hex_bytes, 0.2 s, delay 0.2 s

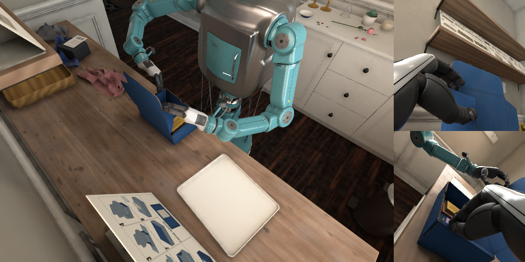R -154 686 765, 23 93 -30, 57 -38 -73, 0, tips 15 45 123, 22 52 126, 5 46 124. L -76 571 537, -86 14 49, 42 75 51, 47, tips 15 -13 125, 21 -76 126, 4 -76 126. Base. Camera 1575, 2 80 60, 100 -3 0

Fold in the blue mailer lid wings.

800800800800800800FFF800800800800800800800800800800800800800800800AF78017977F28008407F98008227F9800800800
